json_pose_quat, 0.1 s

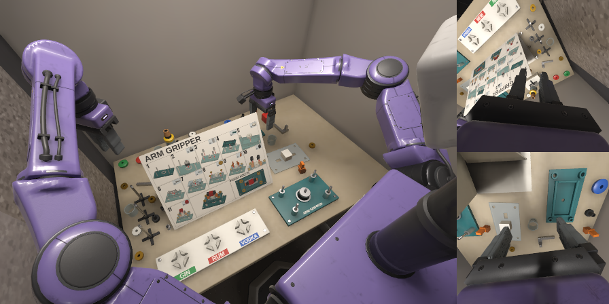R 578 -233 170, -1 0 -100, 100 -5 -1, 92. L 590 281 372, 1 0 -100, 83 55 0, 29. Base. Camera 117 234 747, 54 -34 -77, -60 -80 -7
{"right": {"position": [0.578, -0.233, 0.170], "rotation": [0.005, -0.723, -0.691, 0.005], "gripper": 0.092}, "left": {"position": [0.590, 0.281, 0.372], "rotation": [0.004, 0.473, 0.881, 0.000], "gripper": 0.029}, "base": [0.000, 0.000, 0.000]}

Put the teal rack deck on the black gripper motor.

{"right": {"position": [0.636, -0.232, 0.127], "rotation": [-0.002, -0.750, -0.662, -0.001]}, "left": {"rotation": [0.004, 0.473, 0.881, -0.001]}}
